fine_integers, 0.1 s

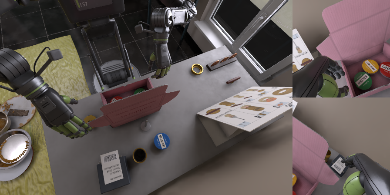R 585 -180 263, 4 23 -97, 98 17 8, 96, tips 15 -12 123, 21 106 124, 4 106 126, -13 107 122, -28 104 103. L 465 143 180, -1 -29 -96, -100 -6 3, 26, tips 15 -26 124, 21 -67 126, 4 -67 126, -13 -68 122, -28 -70 109. Base. Camera 769 -40 721, -33 18 -92, 38 93 5
58486,-18029,26346,-19190,-23112,-3088,9600,1479,-1239,12286,2107,10567,12423,356,10576,12574,-1252,10653,12186,-2767,10360,10264,46547,14308,18045,21186,-19879,2857,2624,1491,-2588,12402,2085,-6693,12588,409,-6730,12554,-1273,-6829,12199,-2759,-6962,10892,0,0,0

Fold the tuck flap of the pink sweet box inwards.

60456,-12405,27274,-20594,-23229,-3088,9600,1480,-1253,12327,2105,10585,12420,360,10594,12572,-1244,10609,12180,-2777,10465,10235,50697,16406,21769,20619,-19739,3472,2599,1501,-2586,12399,2085,-6690,12589,410,-6727,12557,-1276,-6826,12203,-2775,-6942,10884,-6,4,0
